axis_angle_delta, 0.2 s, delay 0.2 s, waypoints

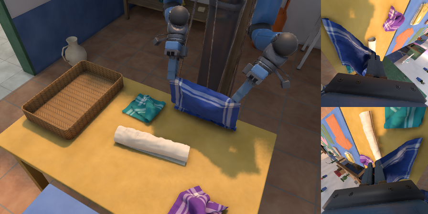R 502 -2 230, 63 23 -74, -76 0 -65, 9. L 501 247 237, 60 -34 -72, 77 0 64, 2. Base. Camera 1155 291 810, -61 -32 -72, -48 88 2

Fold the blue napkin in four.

right position: 4.3 0.0 -4.4; rotation: 0.69 0.60 -0.40 0.7; gripper: 0.5
left position: 4.2 0.0 -4.4; rotation: -0.25 -0.25 0.94 1.4; gripper: 0.0
base: 0.0 0.0 0.0
